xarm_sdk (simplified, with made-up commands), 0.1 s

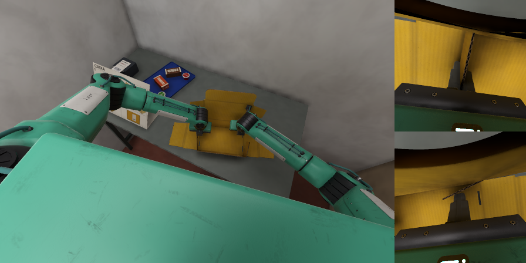R 608 -73 58, 40 7 -91, 14 -99 -1, 0. L 548 121 16, 15 2 -99, 14 -99 0, 2. Base. Camera 116 18 818, 47 13 -87, 27 -96 0
right.set_servo_cartesian([608.1, -72.9, 58.1, -179.3, -24.1, 7.7])
right.set_gripper_position(0)
left.set_servo_cartesian([547.6, 120.7, 16.1, 179.8, -8.7, 8.2])
left.set_gripper_position(18)
base.move(0.0, 0.0, 0.0)

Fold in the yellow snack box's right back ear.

right.set_servo_cartesian([609.1, -71.0, 60.1, -179.8, -24.3, 7.8])
left.set_servo_cartesian([545.8, 123.4, 2.3, 179.9, -8.7, 7.7])
left.set_gripper_position(0)
